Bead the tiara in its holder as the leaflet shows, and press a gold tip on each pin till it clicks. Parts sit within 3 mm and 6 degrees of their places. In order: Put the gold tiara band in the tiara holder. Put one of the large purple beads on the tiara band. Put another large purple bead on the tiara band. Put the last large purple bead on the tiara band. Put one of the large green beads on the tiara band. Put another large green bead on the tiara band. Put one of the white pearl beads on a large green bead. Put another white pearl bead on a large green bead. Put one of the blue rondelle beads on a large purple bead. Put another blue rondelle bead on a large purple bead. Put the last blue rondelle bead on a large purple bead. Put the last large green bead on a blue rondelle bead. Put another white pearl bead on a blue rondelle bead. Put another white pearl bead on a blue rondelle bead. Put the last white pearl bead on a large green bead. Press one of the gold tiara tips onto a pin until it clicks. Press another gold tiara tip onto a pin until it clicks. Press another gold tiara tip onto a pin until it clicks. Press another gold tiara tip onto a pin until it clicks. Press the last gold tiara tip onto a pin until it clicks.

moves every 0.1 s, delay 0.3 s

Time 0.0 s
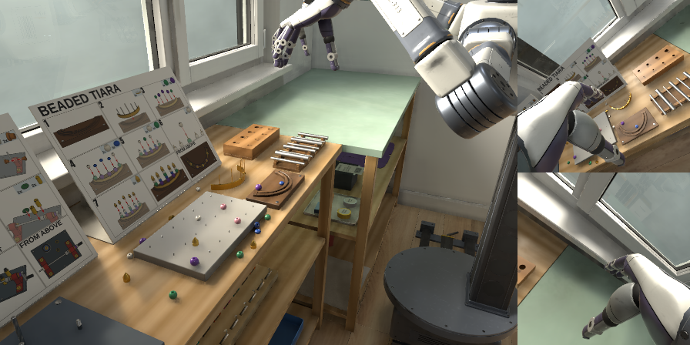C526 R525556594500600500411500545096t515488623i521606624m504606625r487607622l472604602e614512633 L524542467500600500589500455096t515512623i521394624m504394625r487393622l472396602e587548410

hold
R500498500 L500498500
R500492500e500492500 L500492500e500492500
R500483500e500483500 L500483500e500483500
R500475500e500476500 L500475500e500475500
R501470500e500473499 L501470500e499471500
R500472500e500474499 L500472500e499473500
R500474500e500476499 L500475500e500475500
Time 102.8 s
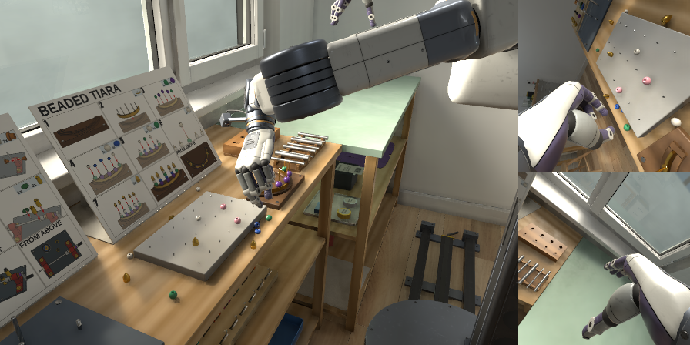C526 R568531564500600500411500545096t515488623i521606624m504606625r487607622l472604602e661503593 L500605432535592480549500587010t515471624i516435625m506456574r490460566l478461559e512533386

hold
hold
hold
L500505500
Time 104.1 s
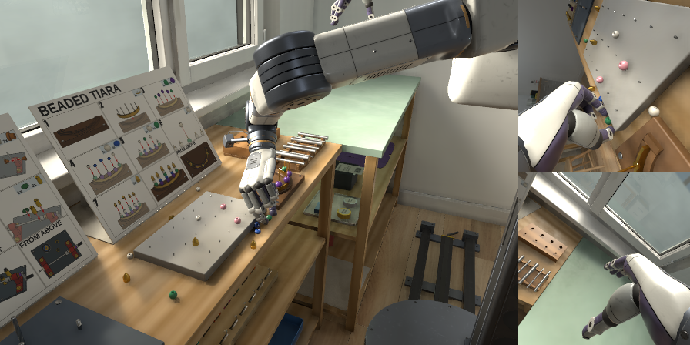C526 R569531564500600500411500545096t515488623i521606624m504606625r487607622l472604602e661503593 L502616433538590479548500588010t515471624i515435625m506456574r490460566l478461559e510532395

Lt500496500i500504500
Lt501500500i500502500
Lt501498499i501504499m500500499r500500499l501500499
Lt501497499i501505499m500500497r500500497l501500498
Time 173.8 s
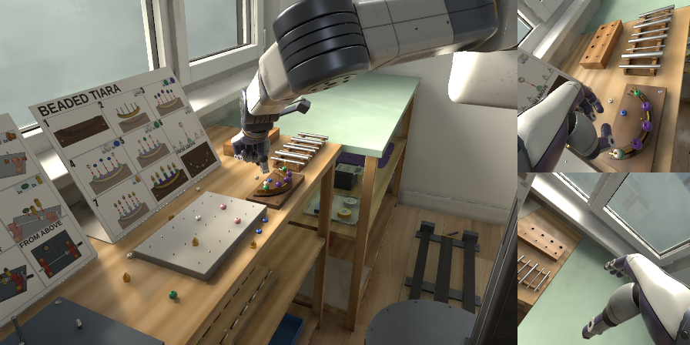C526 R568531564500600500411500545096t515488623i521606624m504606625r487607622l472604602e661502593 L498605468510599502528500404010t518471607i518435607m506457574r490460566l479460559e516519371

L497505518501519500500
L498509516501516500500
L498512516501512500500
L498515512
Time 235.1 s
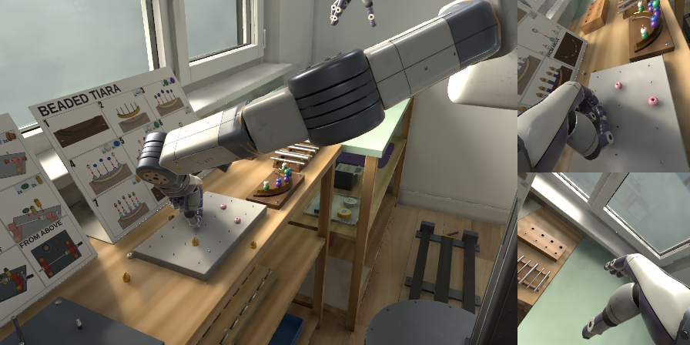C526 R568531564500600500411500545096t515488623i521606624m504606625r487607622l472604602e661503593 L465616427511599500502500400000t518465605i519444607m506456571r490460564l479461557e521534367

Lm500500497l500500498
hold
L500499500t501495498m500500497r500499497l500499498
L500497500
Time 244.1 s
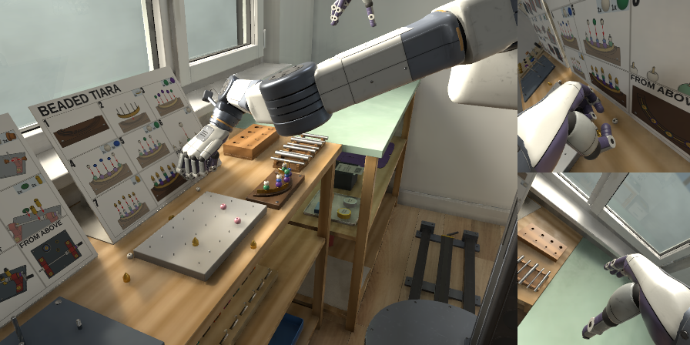C526 R568531564500600500411500545096t515488623i521606624m504606625r487607622l472604602e661503593 L461611467497600505577499564010t518471606i518435608m507456574r490460566l479461559e512544404

hold
hold
L500504500
L501508500
L501512500
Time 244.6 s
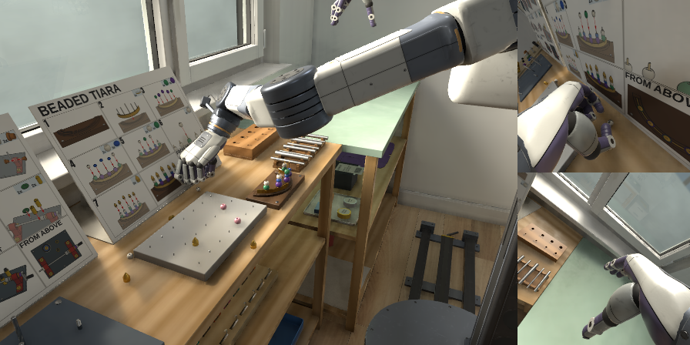C526 R568531564500600500411500545096t515488623i521606624m504606625r487607622l472604602e661503593 L460614467496600505577500564010t518471606i518435608m507456574r490460566l479461559e513546406

L501513500
L500512500
L500510500
hold
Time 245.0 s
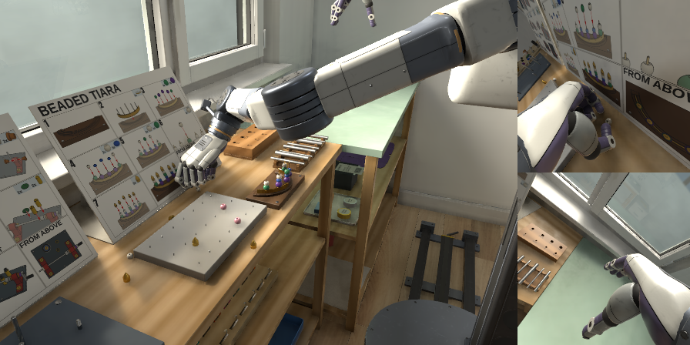C526 R568531564500600500411500545096t515488623i521606624m504606625r487607622l472604602e661503593 L460617467496600505577500564010t518471606i518435608m507456574r490460566l479461559e514548407

L500503500
hold
Lt500495500i500505500
hold
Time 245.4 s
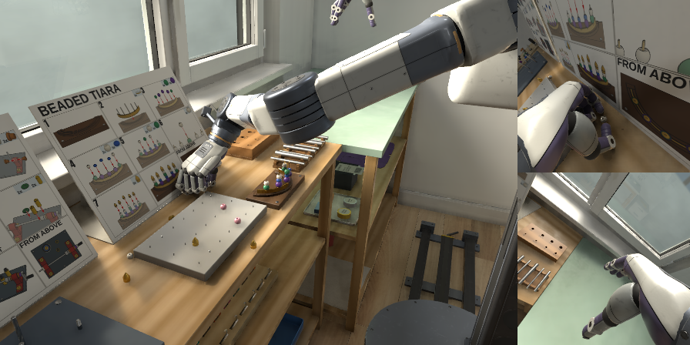C526 R568531564500600500411500545096t515488623i521606624m504606625r487607622l472604602e661503593 L460620467496600505577500564010t518471606i518435607m507456574r490460566l479461559e514549408

hold
Li501504500
L500501500500499500500i501504501
Lt499503500
Lt500502500i499500500
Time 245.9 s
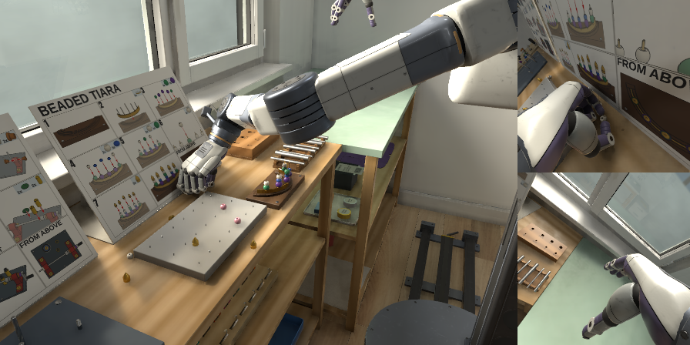C526 R569531564500600500411500545096t515488623i521606624m504606625r487607622l472604602e661503593 L460621467496600505577500564003t518466606i518440607m507456574r490460566l479461559e514549408

Lt500498499i500501499m500500499r500500499
Lt500494498i500504498m500500497r500500497l500500497
Lt501493498i501505498
Li501505498m500500497r500500497l501500497
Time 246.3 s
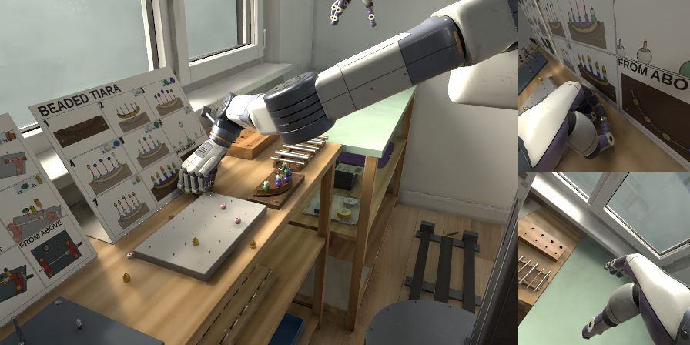C526 R569531564500600500411500545096t515488623i521606624m504606625r487607622l472604602e661503593 L460620467496600505576500565003t517468606i519443608m507456574r490460566l479461559e514549408

Lt501495498i501505498m500500497r500500497l501499498
Lm500500497l501499498
Lm500500497r500500497l500500498
Lm500500497l500500498
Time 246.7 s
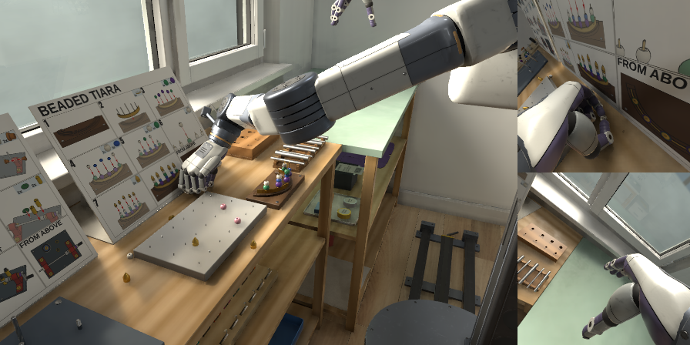C526 R569531564500600500411500545096t515488623i521606624m504606625r487607622l472604602e661503593 L460621467496600505576500565000t518465606i519444607m507456571r490460563l479461557e514549408

Lm500500497r500499497l500500498
L500499500
L500497500m500500497r500499498l500499498
L500495500
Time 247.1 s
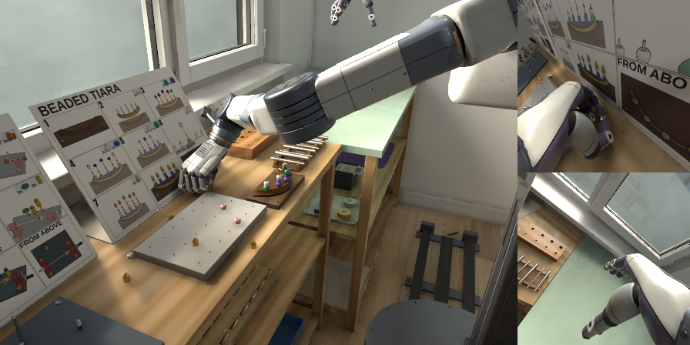C526 R569531564500600500411500545096t515488623i521606624m504606625r487607622l472604602e661503593 L460621467496600505576500565000t518464606i519444607m507456567r490460559l479460554e514549408

L499494500
Lt500495498i501506497m500499499r500499499l500499499
L500498499
hold
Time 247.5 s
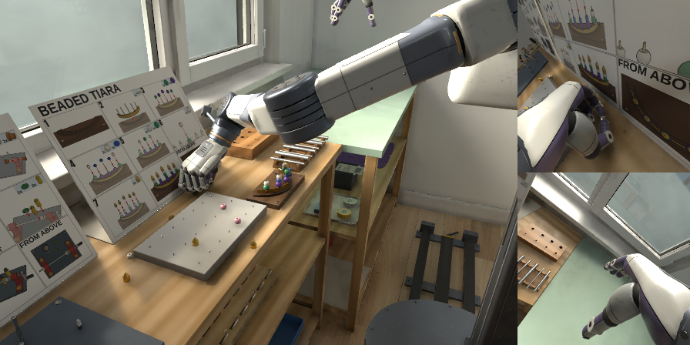C526 R568531564500600500411500545096t515488623i521606624m504606625r487607622l472604602e661503593 L460619467496600505576500565000t518464606i519444607m507456564r490459557l478459552e514549407

Lr499498499
hold
L500496500
L500489500
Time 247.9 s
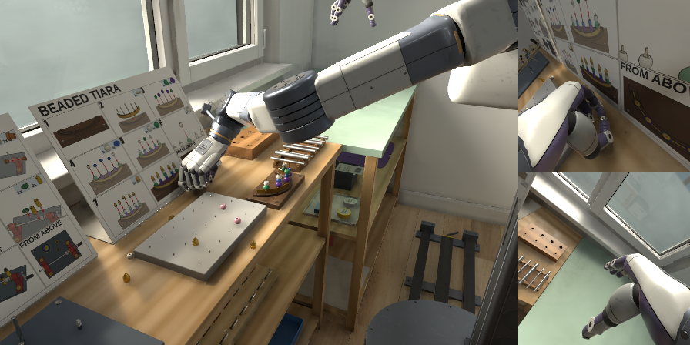C526 R568531564500600500411500545096t515488623i521606624m504606625r487607622l472604602e661503593 L460619467496600505576500565000t518464606i519444607m507455563r490458556l478458551e514549407

L504482501
L511478501e496489493
L515481502500503500500
L514487501500507500500
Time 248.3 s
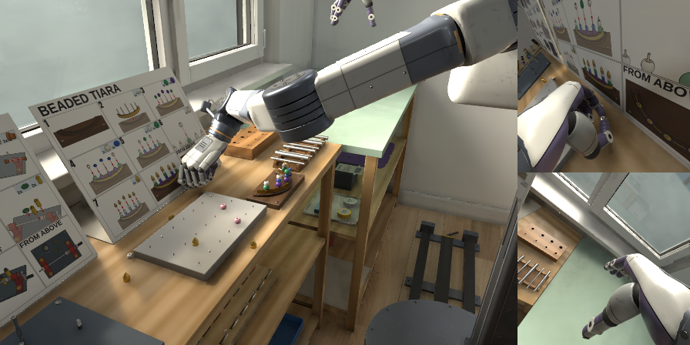C526 R568531564500600500411500545096t515488623i521606624m504606625r487607622l472604602e661503593 L460616467496600505576500565000t518464606i519444607m507455563r490457556l478458551e514548407

L512493501500512500500
L512494501500516500500
L515494501500518500500
L520493501500519499500
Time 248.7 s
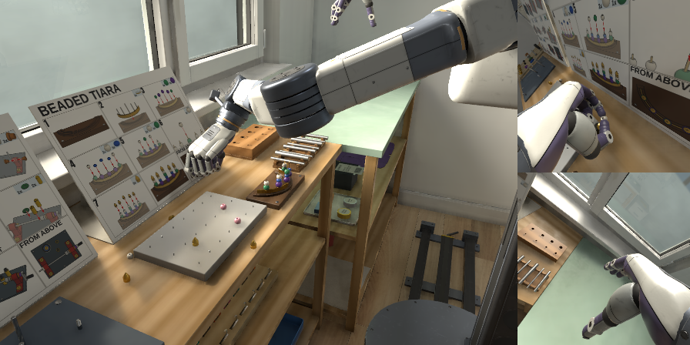C526 R569531564500600500411500545096t515488623i521606624m504606625r487607622l472604602e661502593 L466609467496600505581500558000t518464606i519444607m507455563r490457556l478458551e513544401

L524493502500520499500
L526493502500520500500
L527493502500520500500e501491480
L527492502500520500500
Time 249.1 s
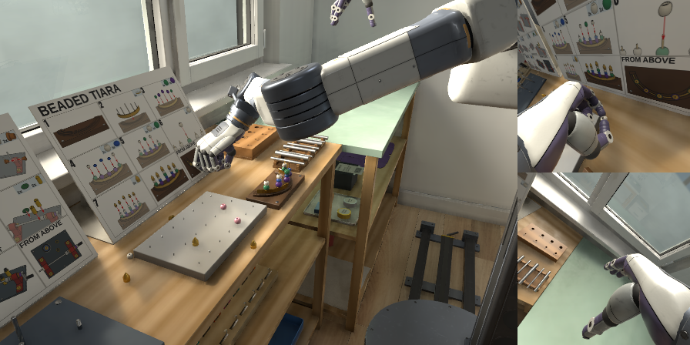C526 R568531564500600500411500545096t515488623i521606624m504606625r487607622l472604602e661502593 L473607468498600506593500536000t518464606i519444607m507455563r490457556l478458551e513542393

L526492503500520500500
L527492503500520500500
L526493502500520499500
L527492502500520499500
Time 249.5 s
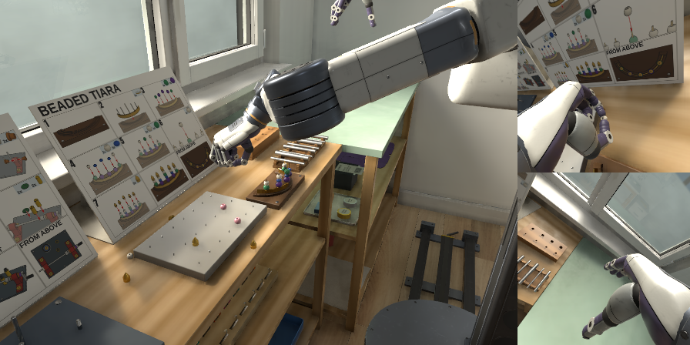C526 R568531564500600500411500545096t515488623i521606624m504606625r487607622l472604602e661503593 L482604469499600506599500513000t518464606i519444607m507455563r490457556l478458551e514540388

L526493502500520499500
L527492502501520500500
L526493502501520500500e504491485
L527492503500520500500e502489488
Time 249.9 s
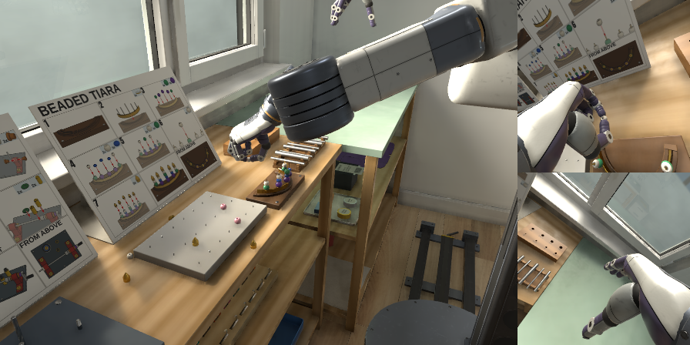C526 R568531564500600500411500545096t515488623i521606624m504606625r487607622l472604602e661503593 L493601470501600506599500483000t518464606i519444607m507455563r490457556l478458551e516537380

L525492503500520500500
L525494503500519499500
L520495502500519499500
L515497501500518500500
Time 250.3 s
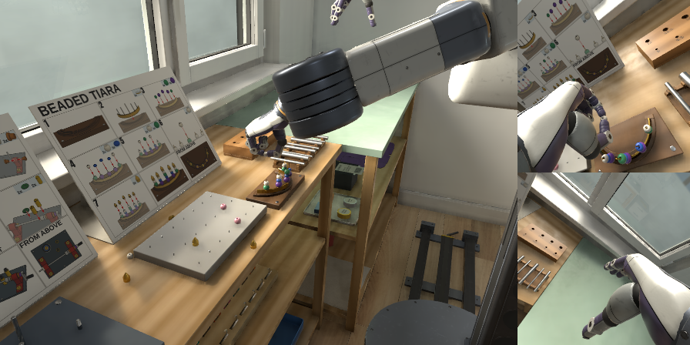C526 R568531564500600500411500545096t515488623i521606624m504606625r487607622l472604602e661503593 L503598470502600505592500461000t518464606i519444607m507455563r490457556l478458551e517535376

L513500501501516500500
L515503501501511500500
L516508501500506499500
L511513501
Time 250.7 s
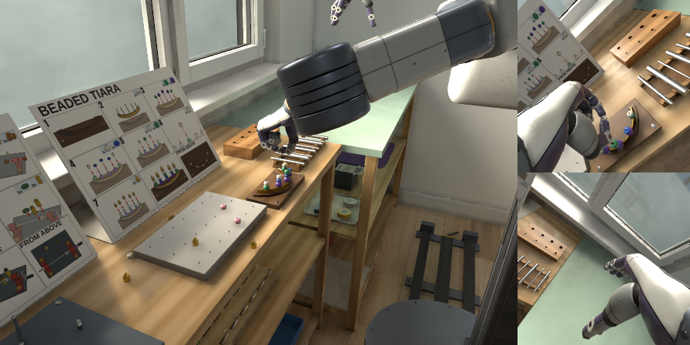C526 R568531564500600500411500545096t515488623i521606624m504606625r487607622l472604602e661503593 L510597471503600505579500439000t518464606i519444607m507455563r490457556l478458551e518532372

L506513501
L502509500
hold
hold
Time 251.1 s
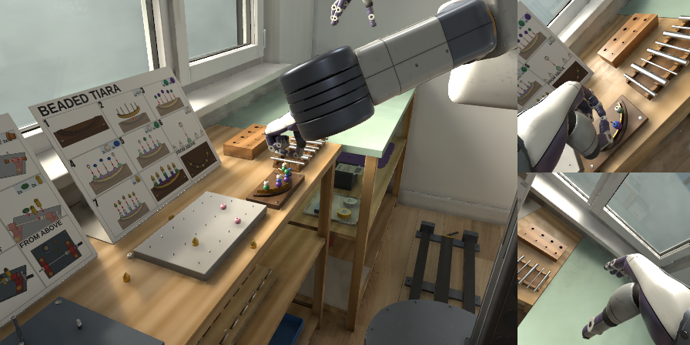C526 R568531564500600500411500545096t515488623i521606624m504606625r487607622l472604602e661503593 L515601471504600504574500433000t518464606i519444607m507455563r490457556l478458551e519534372

hold
L500502501
L500505501
L500507501
L500508500
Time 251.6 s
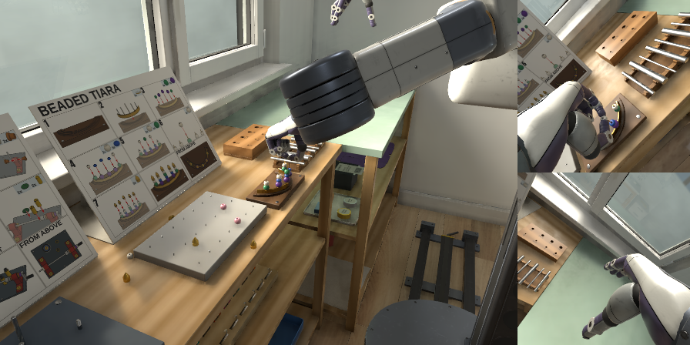C526 R568531564500600500411500545096t515488623i521606624m504606625r487607622l472604602e661503593 L515602471504600505574500433000t518464606i519444607m507455563r490457556l478458551e519535372

L500510500
L500512500t501497499i501505497
L500509500t500499500i500502499
Lt500501500i500499500
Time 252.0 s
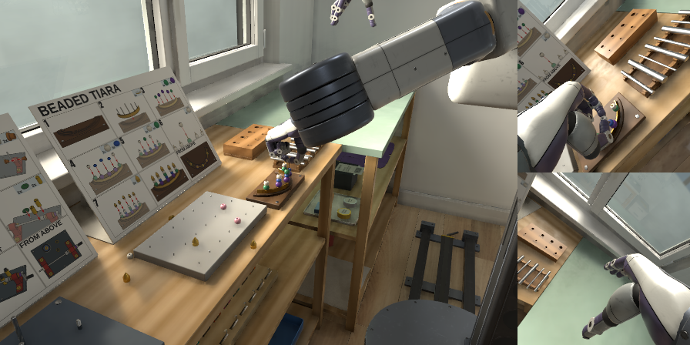C526 R568531564500600500411500545096t515488623i521606624m504606625r487607622l472604602e661503593 L515604472504600505574500433000t518464606i519444607m507455563r490457556l478458551e519536372

Lt500503501i500497500
Lt500505501i500495500
Lt500506500i499492500m500501505r500502504l501502503
Lt500503499i499494500m500501506r500501503l500501503
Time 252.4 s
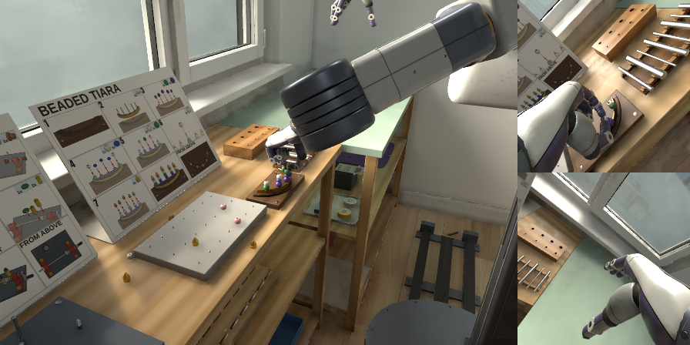C526 R568531564500600500411500545096t515488623i521606624m504606625r487607622l472604602e661503593 L515607472504600505574500433002t518466606i519443608m507455563r490457556l478458551e519538372

Li499497500m500500506r500502507l501502505
Lt500499500m500500506r500500504l500501503
Lm499500505l500500502
Lm499501504r500500502l500500502
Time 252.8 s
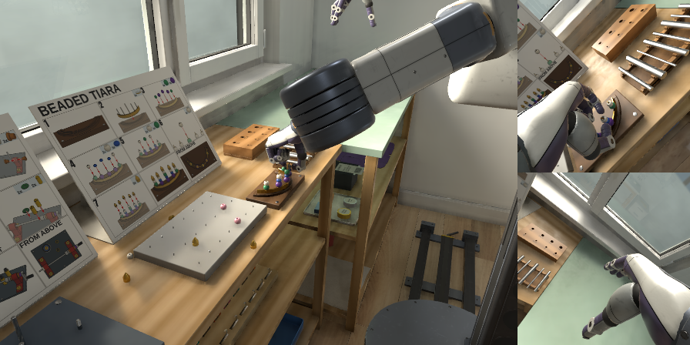C526 R568531564500600500411500545096t515488623i521606624m504606625r487607622l472604602e661503593 L515607472504600505574500433010t518471606i518435608m507456568r490458559l478459554e519538372

Lm500500502r500500502
Lr500500502
Lr500500502l501500502
L500497500
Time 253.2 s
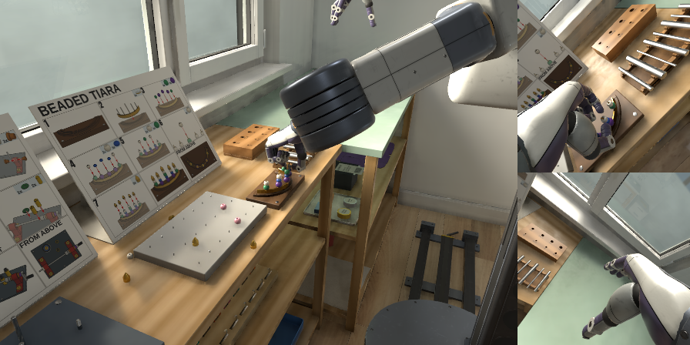C526 R568531564500600500411500545096t515488623i521606624m504606625r487607622l472604602e661503593 L515607472504600505575500433009t518470606i518435608m506457574r490459564l478460558e519538372

L500491500r500501501e498493498
L499481499r500501501l500501501e497487498
L497472497
L488470491500503500500
L476476481501508499500
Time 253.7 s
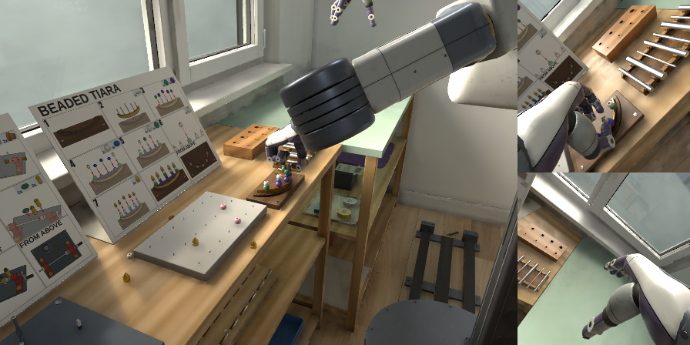C526 R568531564500600500411500545096t515488623i521606624m504606625r487607622l472604602e661503593 L515606472504600505574500433009t518470606i518435608m507456574r490459566l479460559e519537372

L465483471501511499500
L460489467501512498500
L461492469502512498500
L464493472502511499500
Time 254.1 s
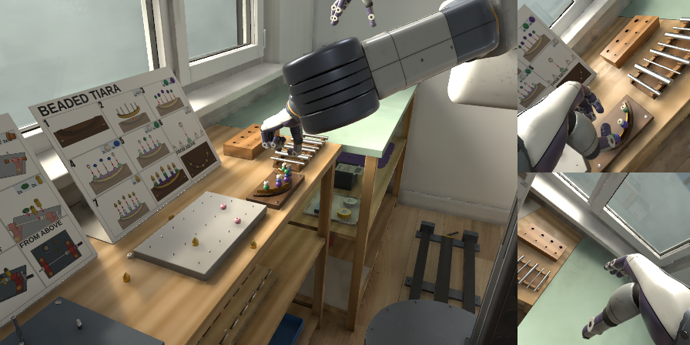C526 R569531564500600500411500545096t515488623i521606624m504606625r487607622l472604602e661503593 L511596468505600505571500430009t518470606i518435608m507456574r490460566l478461560e520529367

L472494478502509499500
L480496483501506499500
L488498490500504500500
L494500495
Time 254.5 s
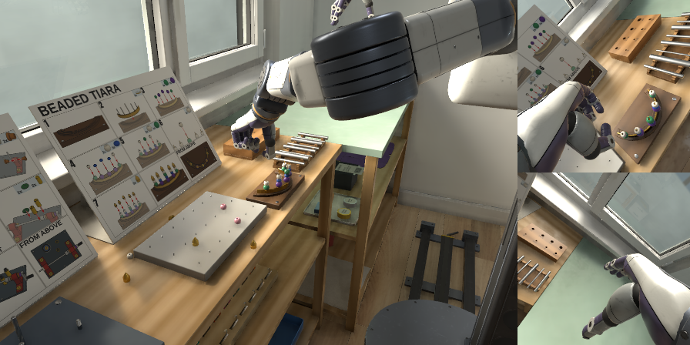C526 R568531564500600500411500545096t515488623i521606624m504606625r487607622l472604602e661503593 L496592456508600506560500420009t518470606i518435608m507456574r490460566l478461560e526522356

hold
hold
hold
B500504500
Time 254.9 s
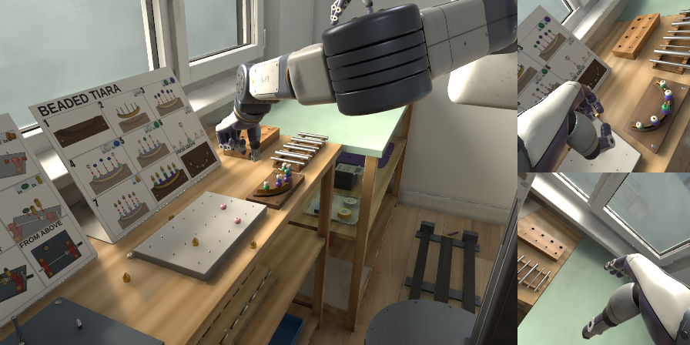C526 R568531564500600500411500545096t515488623i521606624m504606625r487607622l472604602e661503593 L491591452508599506554500416009t518470606i518435608m507456574r490460566l478461560e528520354

B500516500
B500533500
B499547500
L497502495501500499500 B499554501
